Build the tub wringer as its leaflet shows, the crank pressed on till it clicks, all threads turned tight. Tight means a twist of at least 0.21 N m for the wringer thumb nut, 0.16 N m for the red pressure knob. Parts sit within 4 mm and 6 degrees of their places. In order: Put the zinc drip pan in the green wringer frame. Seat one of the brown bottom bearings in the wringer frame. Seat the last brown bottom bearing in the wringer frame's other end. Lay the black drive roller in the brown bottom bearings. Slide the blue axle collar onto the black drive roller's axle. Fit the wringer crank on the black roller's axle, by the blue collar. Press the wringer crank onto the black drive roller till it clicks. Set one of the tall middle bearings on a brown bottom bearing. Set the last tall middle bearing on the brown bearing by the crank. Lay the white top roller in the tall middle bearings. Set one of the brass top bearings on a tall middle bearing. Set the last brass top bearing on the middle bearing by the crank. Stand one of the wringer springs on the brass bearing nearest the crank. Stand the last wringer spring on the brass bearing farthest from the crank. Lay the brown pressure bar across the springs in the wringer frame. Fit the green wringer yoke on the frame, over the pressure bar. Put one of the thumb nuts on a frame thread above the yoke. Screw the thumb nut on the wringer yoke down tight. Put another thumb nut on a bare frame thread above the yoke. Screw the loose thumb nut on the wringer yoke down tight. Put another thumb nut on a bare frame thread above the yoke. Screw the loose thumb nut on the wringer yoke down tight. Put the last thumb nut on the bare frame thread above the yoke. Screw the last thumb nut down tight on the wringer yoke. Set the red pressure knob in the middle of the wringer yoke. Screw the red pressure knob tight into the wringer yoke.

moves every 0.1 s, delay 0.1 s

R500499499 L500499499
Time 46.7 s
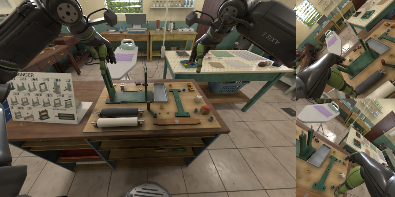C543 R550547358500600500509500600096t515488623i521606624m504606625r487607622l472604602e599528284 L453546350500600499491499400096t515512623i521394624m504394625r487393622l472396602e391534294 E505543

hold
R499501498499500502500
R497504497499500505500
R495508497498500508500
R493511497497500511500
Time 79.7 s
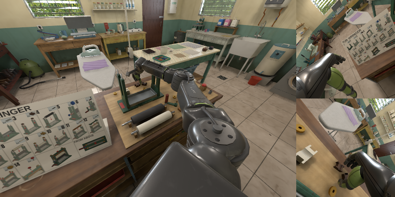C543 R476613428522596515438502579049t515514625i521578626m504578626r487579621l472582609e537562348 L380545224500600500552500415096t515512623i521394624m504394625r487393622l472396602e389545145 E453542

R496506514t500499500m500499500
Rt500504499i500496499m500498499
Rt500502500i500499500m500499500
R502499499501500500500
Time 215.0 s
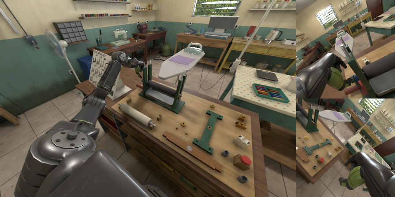C543 R610543245500600499537501593025t515519624i515575625m506543574r490540566l479539560e617548172 L486589413528596510446524420021t515478624i515428625m507456574r490460566l479461560e431586331 E536542

Lt500501501i500498501m499500501
Lt500508502i501490502m499499511r500501505l501500501
Lt500520502i501482502m498491532r499499525l501503512
Lt501528500i503473499m498462547r497474550l499490537
Lt501525497i505478497m498441537r497446549l493458546
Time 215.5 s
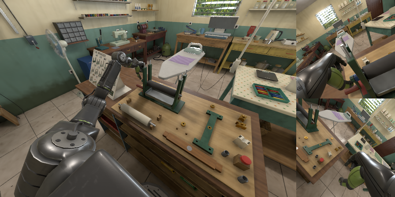C543 R610543245500600499537501593025t515519624i515575625m506543574r490540566l479539560e617548172 L486589413528595510446524420044t514492626i516413628m505453598r490462583l480464568e431586331 E536542

Li505486497m500448517r498437527l492437529
Lm500473502l495449506
Lm500491499r501484498l499473493
Lm500497500r500494499l500490495
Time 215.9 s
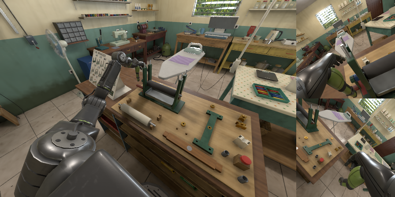C543 R610543245500600499537501593025t515519624i515575625m506543574r490540566l479539560e617548171 L486589413528595510445524420096t515511623i521394624m504396625r487397622l472402606e431586331 E536542

hold
hold
L495490499499494500500t500484501i500511501m500512500r500512500l500510505
L490480499498487501500l500509505
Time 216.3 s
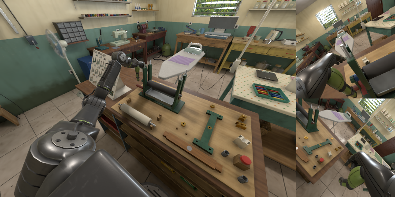C543 R610543245500600499537501593025t515519624i515575625m506543574r490540566l479539560e617548171 L486589413528596510446524419096t515511623i521395624m504394625r487394622l472397603e431586331 E536542

L483469498496480502500t500486500i500513500m500511499r500511500l500510504
L479463497494475503500t499488500i500511500m500512500r500512500l501511502
L477458497494472503500t499486500i500512500m500512500r500512500l500513501
L477458497494471503500t500493500i500512500m500512500r500512500l500510500
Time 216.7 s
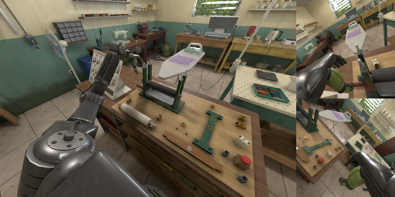C543 R610543245500600499537501593025t515519624i515575625m506543574r490540566l479539560e618548172 L478576413521597511474517405064t515491624i521412625m504411625r487412622l473414610e430580333 E536542

L477458498494471503500t500496500i500505500m500510500r500505500l500503500
L476459498494472503500t500497500i500505500m500505500r500505500l500501500
L475462498494472503500i500503500m500504500r500504500l500501500
L474466497494473503500t501494500i500505500m500501500
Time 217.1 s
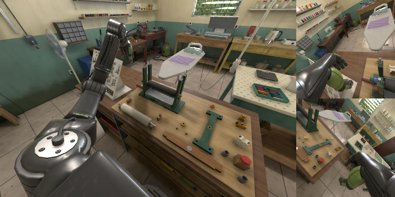C543 R610543245500600499537501593025t515519624i515575625m506543574r490540566l479539560e617548172 L468558412513599510516508402047t515484624i521422625m504422625r487421622l473420609e434568338 E536542

L475476497495478503500t500501500i500501500
L479486498496484502500t500501500
L487494499498492502500
hold
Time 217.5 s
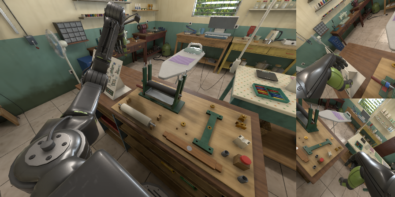C543 R610543245500600499537501593025t515519624i515575625m506543574r490540566l479539560e617548172 L458550412507600507544503410044t515483624i521424625m504423625r487423622l473421609e439557340 E536542

L499500499
L500499499500500500500
hold
hold
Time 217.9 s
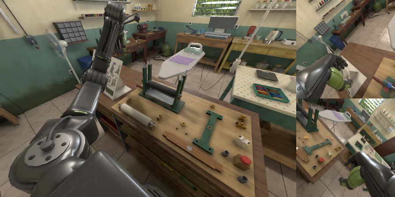C543 R610543245500600499537501593025t515519624i515575625m506543574r490540566l479539560e617548171 L457550412506600506545503411045t515483624i521423625m504423625r487423622l473421609e439556340 E536542

B500500499
B500501492
B499503480
B499505465
B498506452
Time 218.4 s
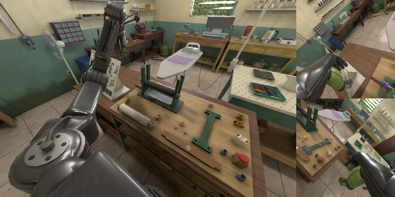C543 R610543245500600499537501593025t515519624i515575625m506543574r490540566l479539560e617548171 L457550412506600506545503411045t515483624i521423625m504423625r487423622l473421609e439556340 E536542

B498508441
B498509433
B498510428
L499500499 B498510426
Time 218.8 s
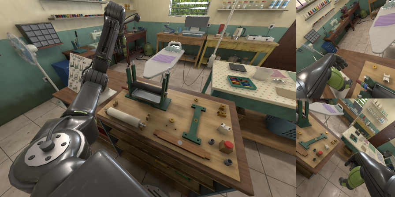C543 R610543245500600499537501593025t515519624i515575625m506543574r490540566l479539560e617548172 L457550412506600506545503411045t515483624i521423625m504423625r487423622l473421609e439556340 E536542

B498510428
B498509433
B498509440
B499507451
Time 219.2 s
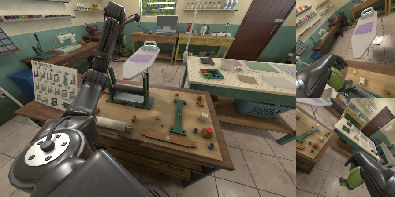C543 R610543245500600499537501593025t515519624i515575625m506543574r490540566l479539560e617548171 L457550412506600506545503411045t515483624i521423625m504423625r487423622l473421609e439556340 E536542

B499505463
B499503477
B499501491
hold
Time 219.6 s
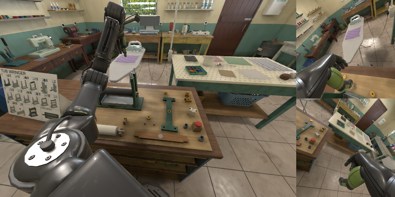C543 R610543245500600499537501593025t515519624i515575625m506543574r490540566l479539560e617548171 L457550412506600506545503411045t515483624i521423625m504423625r487423622l473421609e439556340 E536542

hold
hold
hold
E503500
E522500
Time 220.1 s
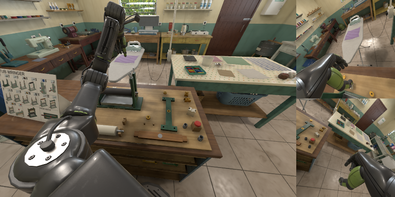C543 R610543245500600499537501593025t515519624i515575625m506543574r490540566l479539560e617548171 L457550412506600506545503411045t515483624i521423625m504423625r487423622l473421609e439556340 E536542

E550500
E577500
E585500
E570500
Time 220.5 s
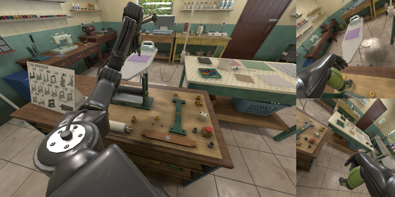C543 R611543226500600499551501586025t515519624i515575625m506543574r490540566l479539560e607548152 L488550415507600505529503404045t515483624i521423625m504423625r487423622l473421609e458557348 E545542

hold
hold
hold
hold
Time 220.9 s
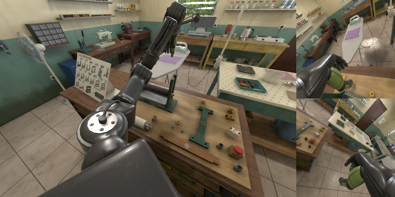C543 R608543199499600499570501571025t515519624i515575625m506543574r490540566l479539560e586548128 L533550412508600504506503400045t515483624i521423625m504423625r487423622l473421609e488557353 E559542

hold
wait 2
L495509501499494501500
L492521504497488501500
L488534506492486500500
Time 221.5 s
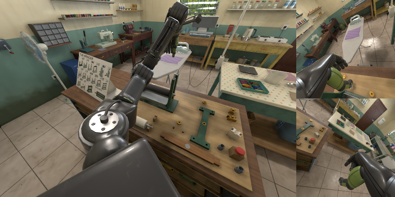C543 R608543198499600499571501571025t515519624i515575625m506543574r490540566l479539560e585548128 L534551412507600503509503400045t515483624i521423625m504423625r487423622l473421609e489557353 E559542

L484543508489485499500
L482547511491484501500
L482547513495482503500
L483545515500479506500
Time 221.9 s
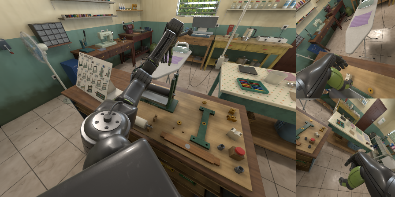C543 R608543198499600499571501571025t515519624i515575625m506543574r490540566l479539560e585548127 L528569415507599492531491405045t515483624i521423625m504423625r487423622l473421609e487564353 E559542

L483544517504476509500
L481544515505474510500
L478544511503473509500
L475542503499473507500
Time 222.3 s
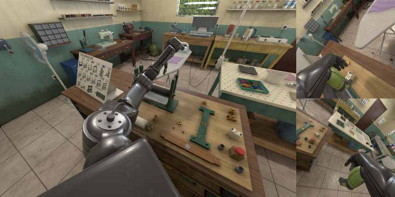C543 R608543198499600499571501571025t515519624i515575625m506543574r490540566l479539560e585548127 L520589422498600496562498422045t515483624i521423625m504423625r487423622l473421609e489569352 E559542

L473539495495473505500
L476531491494478502500
L482521492495484501500
L490510494498492501500
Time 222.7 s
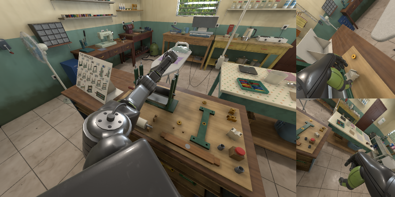C543 R608543198499600499571501571025t515519624i515575625m506543574r490540566l479539560e585548127 L509606422493599490587501450045t515483624i521423625m504423625r487423622l473421609e493571350 E559542

L497502497
L499499499500500500500
hold
hold
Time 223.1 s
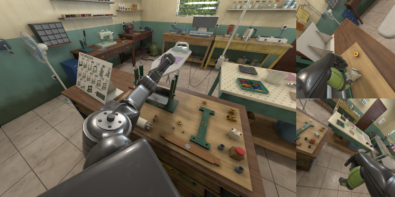C543 R608543198500600499571501571025t515519624i515575625m506543574r490540566l479539560e585548127 L506609421493599487590501457045t515483624i521423625m504423625r487423622l473421609e493571350 E559542

L498508499
L498518500
L498522500
L498520500500500501500
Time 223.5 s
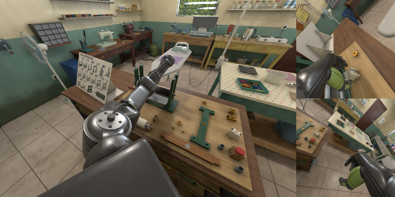C543 R608543198499600499571501571025t515519624i515575625m506543574r490540566l479539560e585548128 L506613421493599487590501457045t515483624i521423625m504423625r487423622l473421609e493572350 E559542

L498512500
L499503499
hold
Lt500494500i500506500m500506500r500506500l500505500
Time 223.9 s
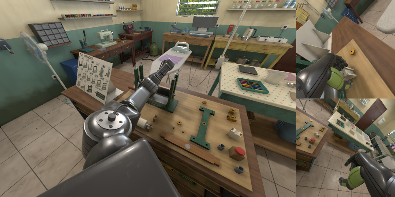C543 R608543198499600499571501571025t515519624i515575625m506543574r490540566l479539560e585548127 L506619421492599487590501457045t515483624i521423625m504423625r487423622l473421609e494573349 E559542

Lt500488500i500512500m500512500r500512500l500512500
Lt500488500i500512500m500512500r500512500l500512500
Lt500496499i500502499m500501499r500505500l500506500
Lt501485496i499508498m500503499r500504500l500504500
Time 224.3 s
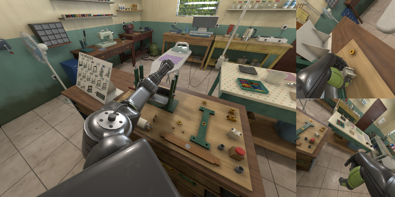C543 R608543198499600499571501571025t515519624i515575625m506543574r490540566l479539560e585548127 L506619421492599487590501457025t515474625i521433626m504433625r487434622l472431609e494574349 E559542

Lt503472489i499514495m500506497r501504499
Lt503467486i499519494m500509497r501506498
Li499520493r501507498
Lt502470488m501509497r500506498l500501500
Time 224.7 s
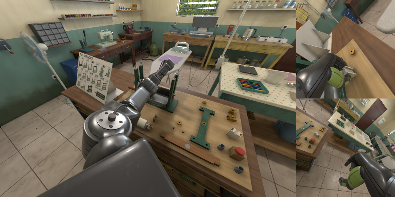C543 R608543198499600499571501571025t515519624i515575625m506543574r490540566l479539560e585548127 L506619421492599487590501457021t516470623i521433625m504434625r488435622l472435609e494574349 E559542

Lt502472489
Lt501474490i500518494m501507497
L499497499t499478492i501516495m500505498r501503499
L500488499500501500500t499480493i501515496
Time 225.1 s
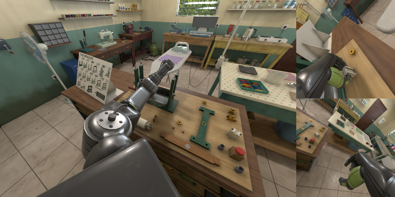C543 R608543198499600499571501571025t515519624i515575625m506543574r490540566l479539560e585548127 L506619421492599487590501457021t517470624i520433625m504435624r487437621l472436609e494574349 E559542

L502477499500504499500t498481494i500514496m500505499
L510467498502512498500t498481494i499513496m500504499r500503499
L519460496503522498500t498482494i499512497r500502499e482504504
L525457494503529498500t499482495i500511497
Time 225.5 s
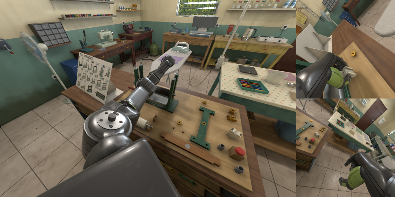C543 R608543198499600499571501571025t515519624i515575625m506543574r490540566l479539560e585548127 L508610421493599489586501449022t516471624i521434625m504435625r488436622l472436609e491574350 E559542

L527455494503531498500t499483495
L528454495503532497500
L528453496504533497500
L527454496504532497500t500483495i500510497
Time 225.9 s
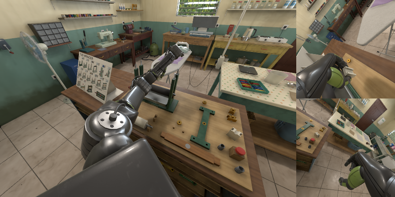C543 R608543198499600499571501571025t515519624i515575625m506543574r490540566l479539560e586548128 L520592419492600497555501417022t515472624i521434625m504435625r488435622l472436609e486573351 E559542

L527454495504532497500
L527454495503532497500
L527454495503533497500
L528457491503533496500
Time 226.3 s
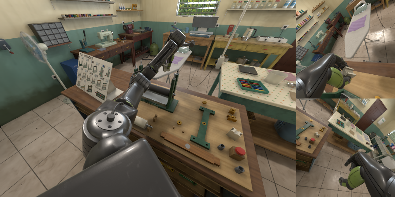C543 R608543198499600499571501571025t515519624i515575625m506543574r490540566l479539560e586548128 L532572418496600504510505401022t515472624i522434625m504435625r488435622l472436609e486567353 E559542

L529462485502532496500
L530471475499531497500e508486500
L529481466497530498500
L527490458495527499500
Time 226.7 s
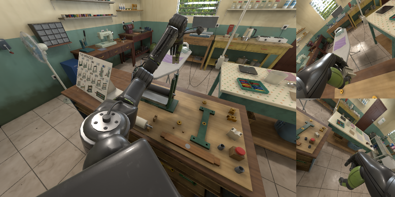C543 R608543198499600499571501571025t515519624i515575625m506543574r490540566l479539560e585548128 L545557412504600506463507407022t515472624i522434625m504435625r488435622l472436609e489561353 E559542

L526498454493524500500
L526501453493522500500
L525501454493522500500
L525501454492522500500
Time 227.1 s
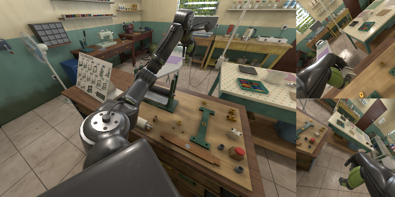C543 R608544198499600499571501571025t515519624i515575625m506543574r490540566l479539560e585548127 L557555393505600495432500427022t515472624i522434625m504435625r488435622l472436609e494562352 E559542

L525501453492522500500e511499496
L524500452493523500500e504491500
L521499452494524501500e502489500
L516497450496526503500e506486499
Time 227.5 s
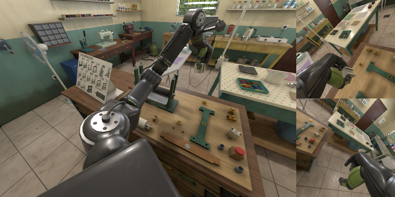C543 R608543198499600499571501571025t515519624i515575625m506543574r490540566l479539560e585548128 L568556372501599484411493455022t515472624i522434625m504435625r488435622l472436609e498561350 E559542

L513494449498528504500e507483498
L512492448502529502500e508482498
L512491448505530499500e512489496
L516493448506531496500e520497491
